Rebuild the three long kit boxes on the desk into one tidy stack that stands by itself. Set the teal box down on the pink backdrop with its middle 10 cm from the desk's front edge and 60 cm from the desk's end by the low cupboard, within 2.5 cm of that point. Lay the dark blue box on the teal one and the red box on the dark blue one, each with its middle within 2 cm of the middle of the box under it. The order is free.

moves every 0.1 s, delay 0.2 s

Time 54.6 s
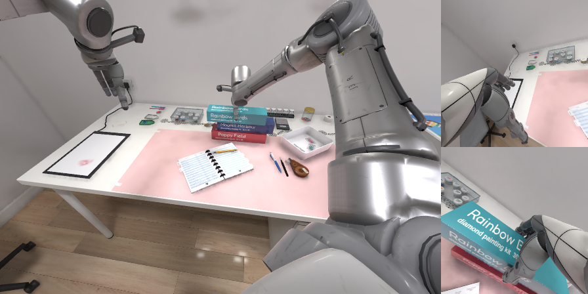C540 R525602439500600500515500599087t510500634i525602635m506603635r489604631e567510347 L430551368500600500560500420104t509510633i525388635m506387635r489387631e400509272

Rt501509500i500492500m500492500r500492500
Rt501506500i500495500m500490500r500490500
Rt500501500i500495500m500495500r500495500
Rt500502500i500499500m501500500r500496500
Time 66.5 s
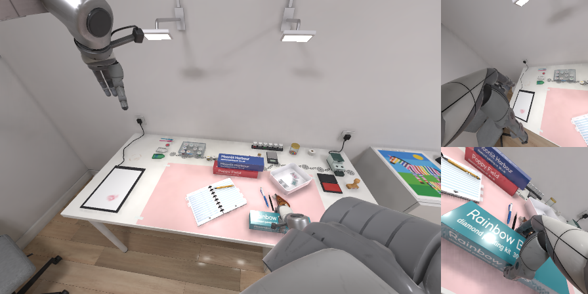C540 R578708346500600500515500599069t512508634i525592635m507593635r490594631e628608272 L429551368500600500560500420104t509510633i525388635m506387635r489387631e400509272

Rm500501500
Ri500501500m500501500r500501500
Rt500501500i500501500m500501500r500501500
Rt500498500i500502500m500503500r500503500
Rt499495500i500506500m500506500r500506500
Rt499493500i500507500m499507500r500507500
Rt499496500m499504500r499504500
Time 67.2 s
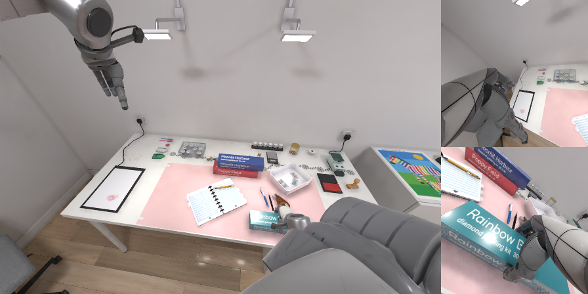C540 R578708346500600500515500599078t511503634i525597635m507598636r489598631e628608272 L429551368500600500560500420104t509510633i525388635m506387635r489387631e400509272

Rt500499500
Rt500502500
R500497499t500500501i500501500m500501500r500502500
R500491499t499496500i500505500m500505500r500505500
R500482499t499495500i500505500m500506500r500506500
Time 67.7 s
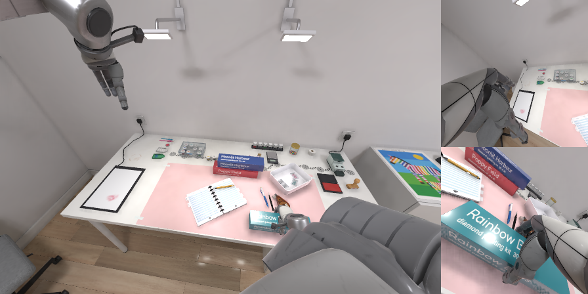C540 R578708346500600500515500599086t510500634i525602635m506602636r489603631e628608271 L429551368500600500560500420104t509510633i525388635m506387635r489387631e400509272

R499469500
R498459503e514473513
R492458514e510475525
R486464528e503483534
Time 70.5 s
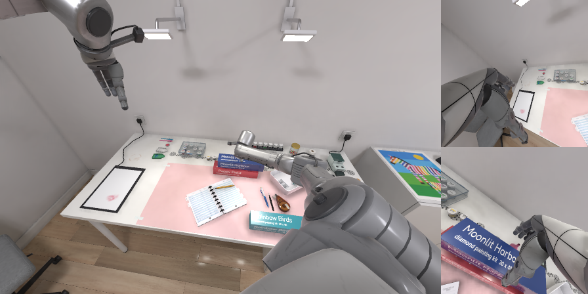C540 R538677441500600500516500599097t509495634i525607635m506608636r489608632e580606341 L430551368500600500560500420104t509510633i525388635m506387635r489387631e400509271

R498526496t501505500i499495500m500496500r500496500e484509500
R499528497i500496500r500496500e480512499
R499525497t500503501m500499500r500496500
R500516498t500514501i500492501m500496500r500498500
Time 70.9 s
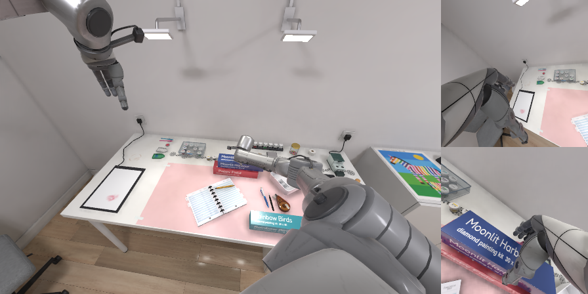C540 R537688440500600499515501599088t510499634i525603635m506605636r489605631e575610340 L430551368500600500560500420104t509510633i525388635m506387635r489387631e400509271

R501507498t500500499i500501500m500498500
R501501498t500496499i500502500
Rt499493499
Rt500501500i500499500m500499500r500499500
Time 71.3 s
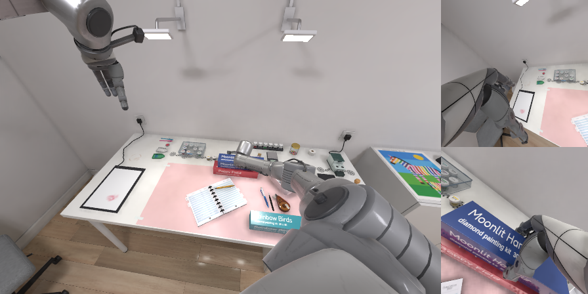C540 R537693440500600500515500599084t511502634i525602636m506602636r489603631e572612339 L430551368500600500560500420104t509510633i525388635m506387635r489387631e400509271

Rt501507500i500495500m500495500r500495500
Rt502510500i500492500m500492500r500492500
Rt501505500i500490500m500490500r500490500
Rt500499500i500496500m500495500r500495500
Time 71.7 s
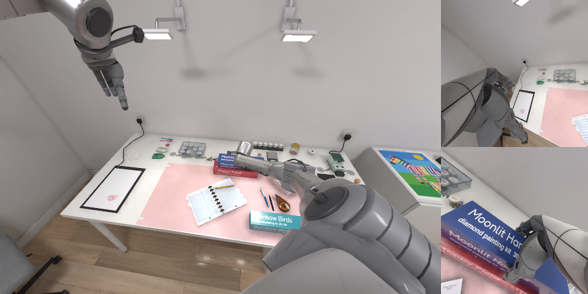C540 R537693440500600500515500599075t511506634i525597636m506597636r489598631e572612339 L430551368500600500560500420104t509510633i525388635m506387635r489387631e400509271

Rt500508500m500499499r500499500
Rt502528498i499490500m500495499r500498500
Rt504545492i499479498m500490498r500495500
Rt504547489i498475497m500487498r500494500
R500493499t504547488i498473496m500484497r500493500
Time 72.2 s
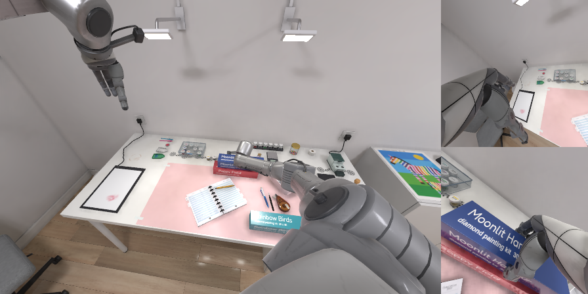C540 R537693440500600500515500599069t512509634i525594636m506594635r489595631e572612339 L430551368500600500560500420104t509510633i525388635m506387635r489387631e400509271

R500487499t504544490i498474497m500485498
R500481498t503538492i499478498m500486498r500494500
R500476498t502530495i499483499m500490499r500496500
R500477498t501522497i499488499m500493499r500497500
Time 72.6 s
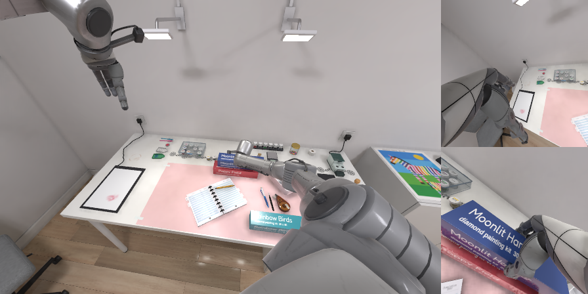C540 R537691440500600500515500599067t512510634i525594636m507594635r489594632e575611339 L430551368500600500560500420104t509510633i525388635m506387635r489387631e400509271

R500483498t500516499i499491500m500494500r500498500
R500491499t500512499i500494500m500496500r500499500
R499496499t500512500
Rt500519499i500490500m500494500r500498500
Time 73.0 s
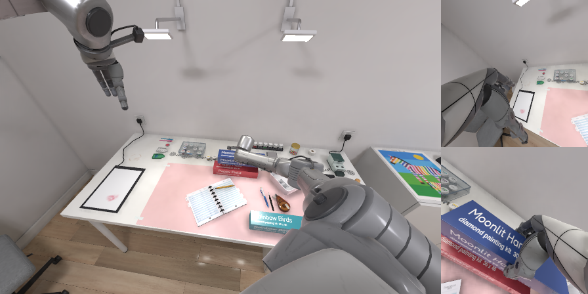C540 R537683440500600500515500599070t512508634i525594636m507594635r489594632e578609340 L430551368500600500560500420104t509510633i525388635m506387635r489387631e400509271

Rt502531496i499484499m500490499r500496500
R501496497t503545490i498475497m499486498r500494500
R504493490t504546489i498474497m499485498
R507490481t503544490i498475497
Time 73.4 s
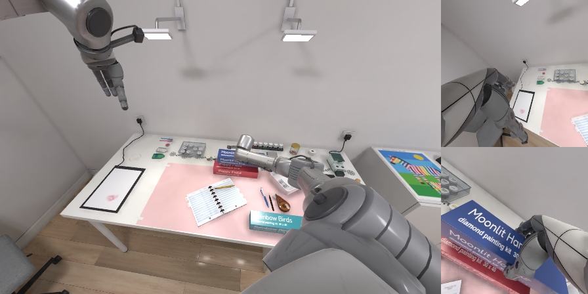C540 R537683440500600500515500599069t512509634i525594636m507594636r489595632e578609340 L430551368500600500560500420104t509510633i525388635m506387635r489387631e400509271

R514489469t502539492i499478498m500486498e532496487
R519491458t501532494i499482498m500489498r500495500e540494481
R522493451t500524497i499486499m500491499r500497500e542494476
R522494449t500517498i499490500m500494499r500498500e540494474
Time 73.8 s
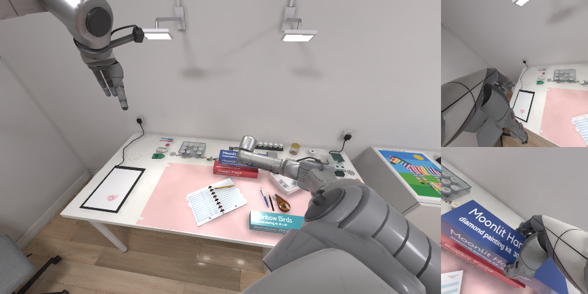C540 R541680430500600501515499599068t512510634i525594635m507594636r489594632e593607333 L430551367500600500560500420104t509510633i525388635m506387635r489387631e400509271

R522496448t500514499i499493500m500495499e537492474
R522497449t500512499i500494500m500496499r500499500e535490473
R522497448t500517499i500491500m500494499r500498500e533489473
R522497448t501527497i499486499m500491499r500497500e531488472
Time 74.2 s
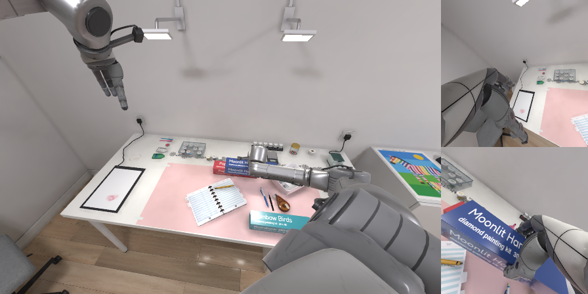C540 R550679409500600501515499599070t512508634i525594635m507594635r489594632e610603320 L430551368500600500560500420104t509510633i525388635m506387635r489387631e400509272

R523497448499499499500t502537494i498480499m499488499r500495500e529487471
R523498448t502538493i498480498e527486470
R522497448t502537493e525485470
R522497448t502535494e524484468
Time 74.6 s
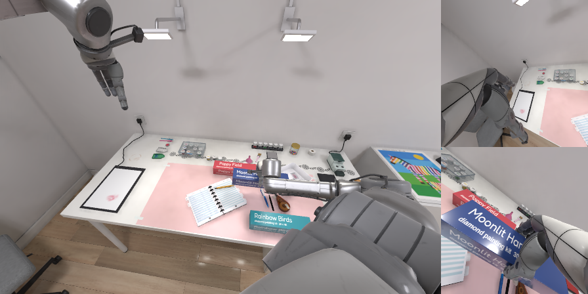C540 R560678387501600501514499599068t512509634i525593636m506594635r489594632e624598306 L430551368500600500560500420104t509510633i525388635m506387635r489387631e400509272

R522499448t501531496i499483499m500489499e522485466
R522500449t500527497i500485500m500491499r501497499e520486464
R522504448t500523498i500488500m500492499e517488463
R521510451t500520498i500490499m500493499e512494463
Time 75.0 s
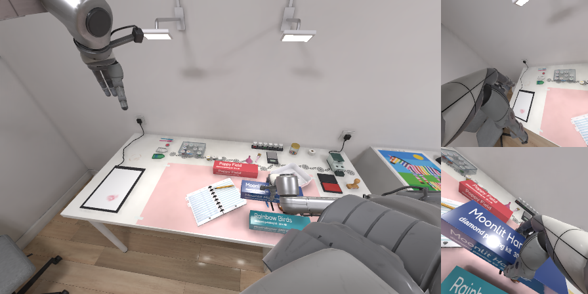C540 R569677365501600500514499599068t512509634i525593635m506594636r488594632e634591290 L429551368500600500560500420104t509510633i525388635m506387635r489387631e400509272

R517521462t500522498i499489499r500497500e505504469
R511528475t501531496i499484499m500490499r500496500e497514479
R505525488t501534495i499482499r500495500e495516488
R501517496t501534495e494514496
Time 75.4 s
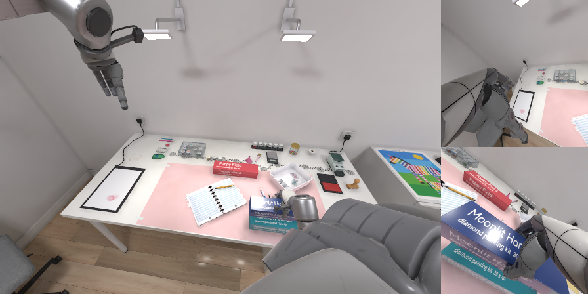C540 R577684348501600500514500599069t512508634i525593635m506594636r489594631e636592276 L429551368500600500560500420104t509510633i525388635m506387635r489387631e400509273

R500512499t501534495e495510499
R500509498t501533495e495508500
R500504498t501533495i498483499e497505501
Rt501532495e499502502
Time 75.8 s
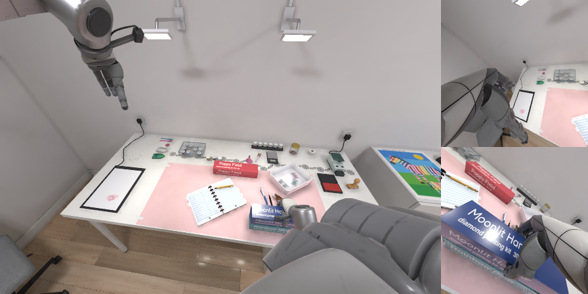C540 R578693346501600500514500599068t512509634i525593635m507594636r489594631e634597274 L429551368500600500560500420104t509510633i525388635m506387635r489387631e400509272

Rt501532495
Rt501531495i499483499
R500500499t500524497i499488499m500492499r500497500
Rt500508500i500496500m500497500r500499500
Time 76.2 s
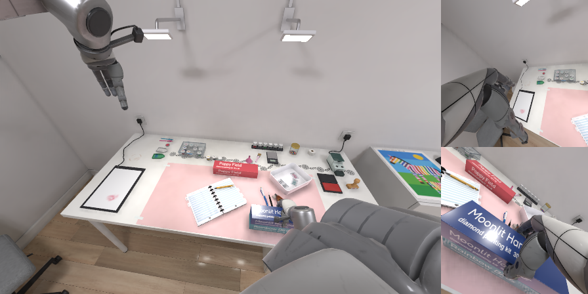C540 R578693346501600500514500599068t512509634i525593636m507594636r489594631e634597274 L429551368500600500560500420104t509510633i525388635m506387635r489387631e400509272

Rt500500501i500501500m500501500r500501500
Rt500499500
Ri500501500m500501500r500501500
Rm500501500r500501500
Rt500498500i500503500m500503500r500503500
Rt499494500i500507500m500506500r500506500
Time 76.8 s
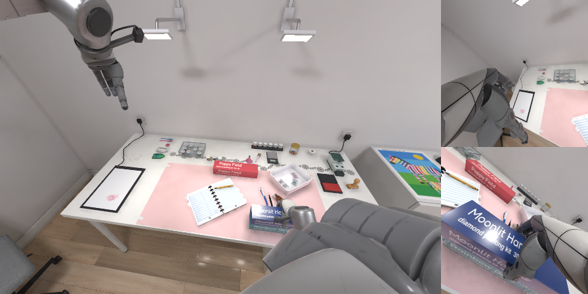C540 R578693346501600500514500599074t511506634i525595635m507596636r489596631e634597274 L429551368500600500560500420104t509510633i525388635m506387635r489387631e400509272

Rt499492500i500507500m500506500r500506500
Rt499496500i500503500m500503500
R500498499m500501500
R500490499t500497500i500503500m500504500r500504500
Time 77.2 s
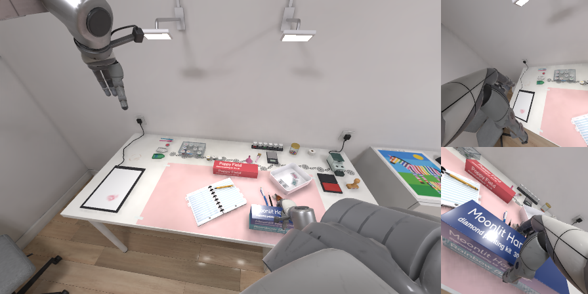C540 R578693346501600500514500599087t510499634i525602635m507602636r489602631e634597274 L429551368500600500560500420104t509510633i525388635m506387635r489387631e400509272

R500480499t499495500i500505500m500506500r500506500
R499468500e508478510
R496461505e509473516
R488467520e502483528
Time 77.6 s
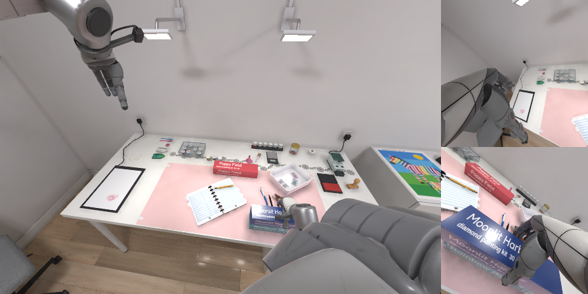C540 R578686346501600500514500599097t509494634i525607635m507607636r489608631e637592275 L429551368500600500560500420104t509510633i525388635m506387635r489387631e400509272

R480479534e493498538
R476490543e485510542
R476498546e480516540
R476503545e477520537
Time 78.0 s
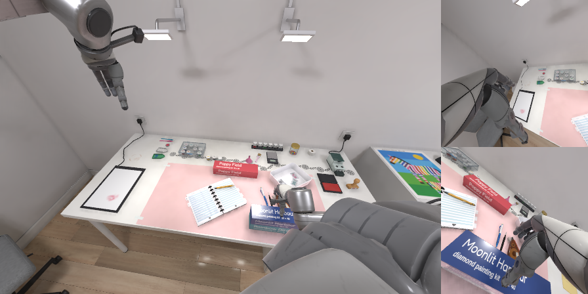C540 R571676360501600500514500599097t509494634i525607635m507608636r489608631e635589290 L429551368500600500560500420104t509510633i525388635m506387635r489387631e400509273

R475505544e475522534
R475506543501501500500e472522534
R475506544
R476506544
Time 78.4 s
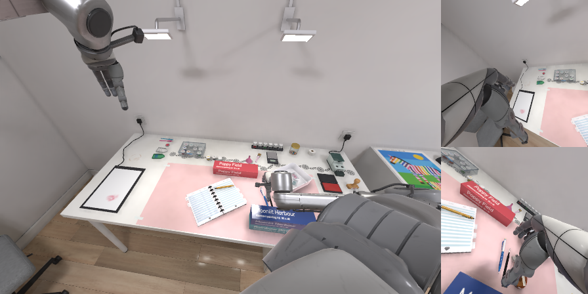C540 R560679380501600499515500599097t509494634i525607635m507608636r489608631e624598305 L429551368500600500560500420104t509510633i525388635m506387635r489387631e400509272

R476506544501500501500
R476506544e465516529
R476507544e463514530
R475507544e460514529
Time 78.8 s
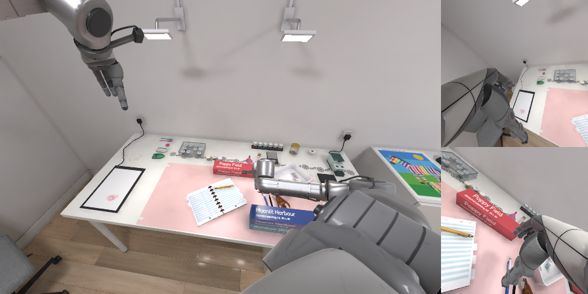C540 R551682397500600499515501599097t509494634i525607635m507608636r489608631e614605314 L430551368500600500560500420104t509510633i525388635m506387635r489387631e400509272

R475508543e456514527
R476509543e453512526
R476510543e450510525
R477511541e448508524
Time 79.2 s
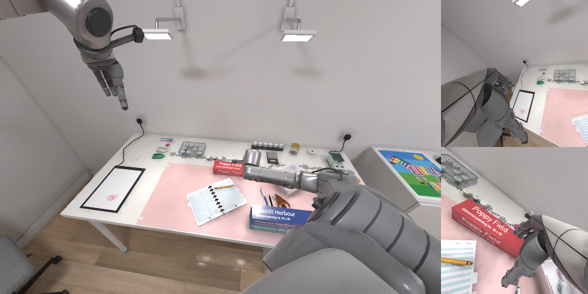C540 R539687419500600499515501599097t509494634i525607635m507608636r489608631e593611330 L430551368500600500560500420104t509510633i525388635m506387635r489387631e400509272

R479510538
R484508528
R490504518
R496502508
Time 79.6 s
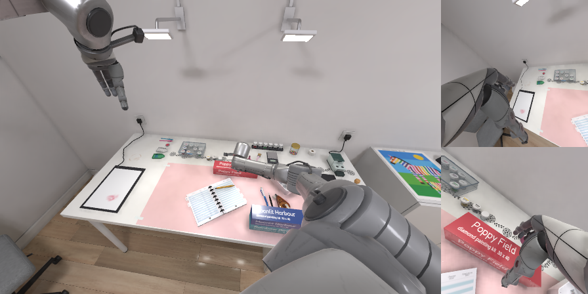C540 R531692436500600499515501599097t509494634i525607635m507608636r489608631e573613339 L430551368500600500560500420104t509510633i525388635m506387635r489387631e400509271

hold
hold
hold
hold
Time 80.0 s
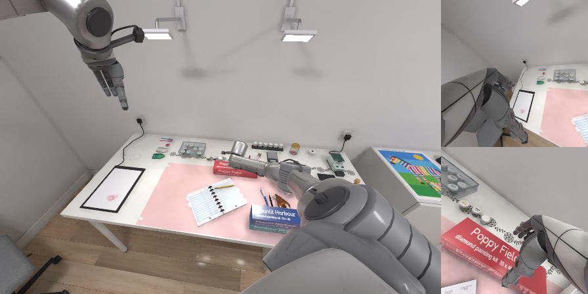C540 R530692439500600500515500599097t509494634i525607635m507608636r489608631e569613340 L430551368500600500560500420104t509510633i525388635m506387635r489387631e400509272

hold
hold
R500499498
hold
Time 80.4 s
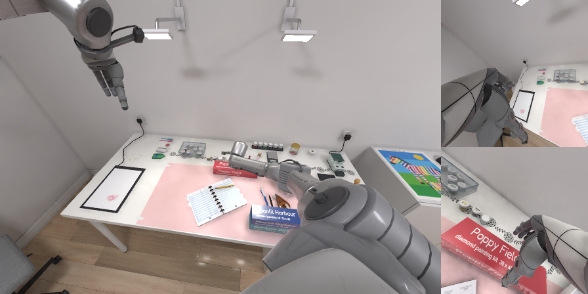C540 R530693439500600500515500599097t509494634i525607635m507608636r489608631e569613340 L430551368500600500560500420104t509510633i525388635m506387635r489387631e400509271

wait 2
R499507498
R498517497t500501500i500498500m500499500r500498500
R498524497t501504500i500495500m500496500r500495500
R500528497
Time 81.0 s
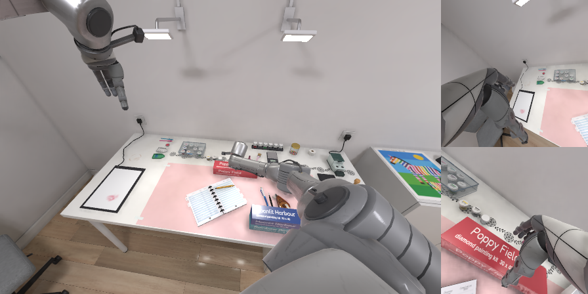C540 R530694439500600500515500599097t509494634i525607635m507608636r489608631e568614340 L430551368500600500560500420104t509510633i525388635m506387635r489387631e400509272

R500523498t499500500i499500500m500501500
R500515498t500509501i499495501m500498500
R500507498t500501500i500499500m500499500
Rt500504500i500498500
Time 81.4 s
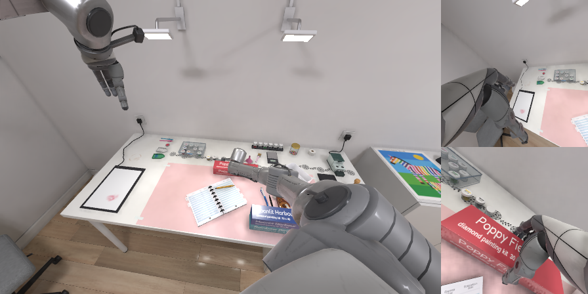C540 R529706438500600500515500599090t510497634i525603635m507605636r489604631e558618338 L430551368500600500560500420104t509510633i525388635m506387635r489387631e400509271

Rt500515500i500492500m500495499
Rt500500499i500500499m500497500r500498500
Ri500499499m500495500r500495500
Rt499493499i500502500m500494500r500492500
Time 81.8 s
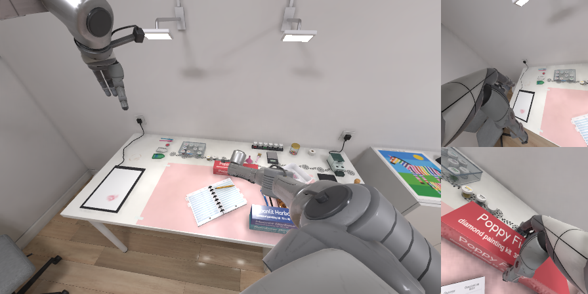C540 R529708438500600500515500599075t511508635i525596636m507601635r489603631e555618338 L430551368500600500560500420104t509510633i525388635m506387635r489387631e400509272

Rm500495500
Rm500495500r500495500
Rt501513501i500492500m500497500r500496500
Rt502532498i499482499m500493499r500496500
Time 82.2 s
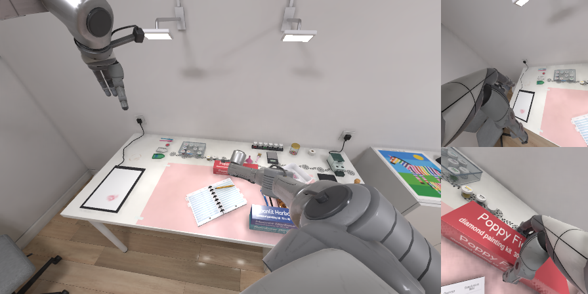C540 R529708439500600500515500599081t510501634i525599636m507596635r489596631e555618338 L430551368500600500560500420104t509510633i525388635m506387635r489387631e400509271

Rt503546492i499475498m500489498r500493500
R500496498t503544491i499477498m499487498r500492500
R500491498t504546489i499473496m499483497
R500483498t503544490
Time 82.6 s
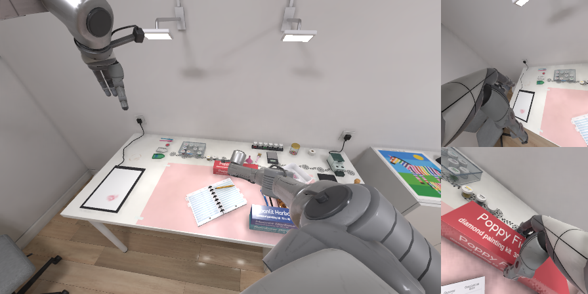C540 R529708438500600500515500599068t512509634i525593635m507594635r489594631e555618338 L430551368500600500560500420104t509510633i525388635m506387635r489387631e400509272

R500474498t502540492i499476497m500485498
R501468497t502533494i499481498m500489498r500494500e521490505
R500472497t501525497i499486499m500491499r500496500e516490506
R500479498t500518499i499490500m500494500r500497500
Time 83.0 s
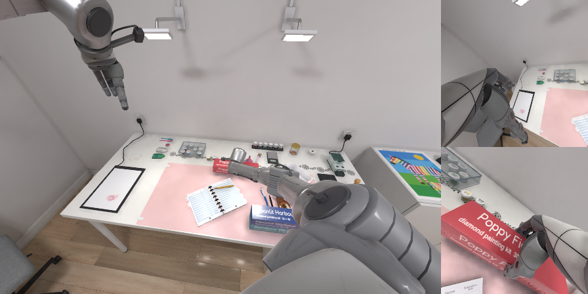C540 R529701438500600501515499599068t512509634i525592635m507593635r489593631e565616338 L430551367500600500560500420104t509510633i525388635m506387635r489387631e400509271

R499489498t500514499i499493500m500495500
R500494499t500513499
Rt500522498i499489500m499492499
Rt502535495i499482498m499489498r500495500
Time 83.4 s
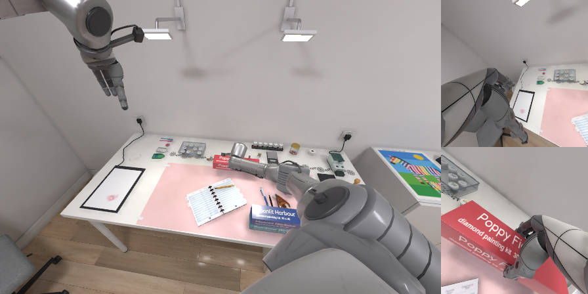C540 R529694438500600500515500599070t511507634i525593635m507593636r489593631e568614339 L430551368500600500560500420104t509510633i525388635m506387635r489387631e400509271

Rt502539494i499480498m500488498r500494500
Rt502539493i499479498m500487498
Rt502537494i499481498
R500496498t501535494i499482498m500488498
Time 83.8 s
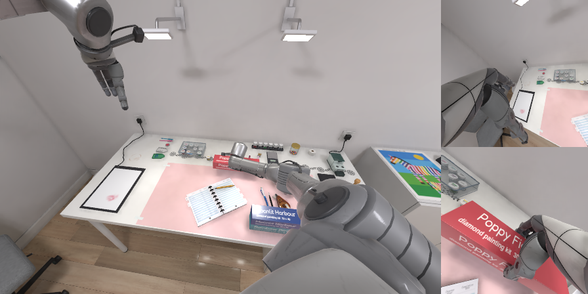C540 R529694438500600500515500599068t512508634i525592635m507592635r489593631e568614339 L430551368500600500560500420104t509510633i525388635m506387635r489387631e400509271

Rt501532495i499483498m500489498
R500497498t501530496i499484499m500490499r500495500
Rt500528497i499486499
Rt500526497i499487499m499491499r500496500
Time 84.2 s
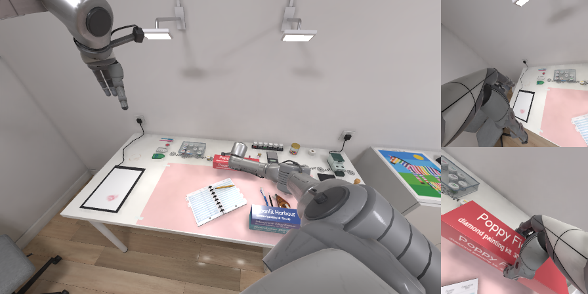C540 R529694438500600500515500599068t512508634i525592635m507592635r489593632e569614339 L430551368500600500560500420104t509510633i525388635m506387635r489387631e400509271

R501493495t500524498i499488500m499492499
R504487490t500524498
R508478483t500525498
R513469475t501531496i499484498m500490498
R517464468t501535495i499482498m500489498r500495499
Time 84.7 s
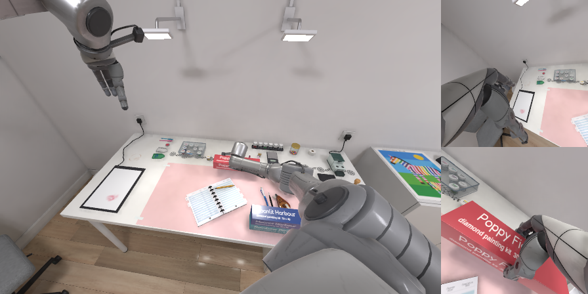C540 R531691435500600500515499599069t511507634i525592636m506592636r489593632e576613337 L430551367500600500560500420104t509510633i525388635m506387635r489387631e400509271

R519465463t501537494i499481498m500488498e545483488
R521470459t501536494i499482498m500489498e544481486
R522475456t501534495i499483498r500495500e542482483
R523481454t500532496i499484499m500490499e539484480
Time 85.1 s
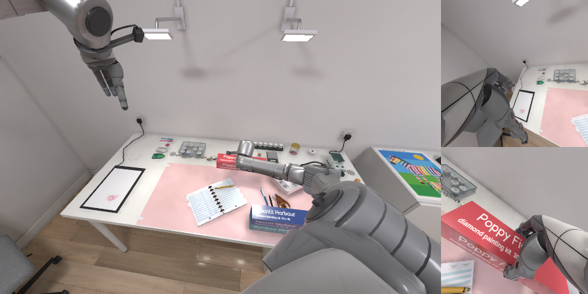C540 R537677422500600501515498599068t512507634i525591636m507592635r489592631e597607330 L430551368500600500560500420104t509510633i525388635m506387635r489387631e400509271

R524485453t500530496i499485499e537484477
R525489452t500529497i499486499m500491499e535482476
R526491451498500499500t500528497r500496500
R526492451t500528497i499487499
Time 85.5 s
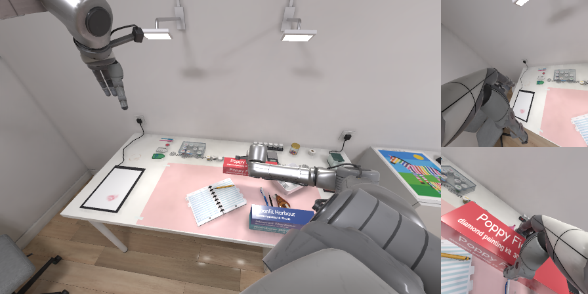C540 R548670402500600501515499599068t511507634i525592636m507592636r489592631e614599319 L430551368500600500560500420104t509510633i525388635m506387635r489387631e400509271

R525492451t500528497
R525492450t500529497i499486499e528478471
R525492451t500530497i499485499e526476471
R525493450t500530496e524477469
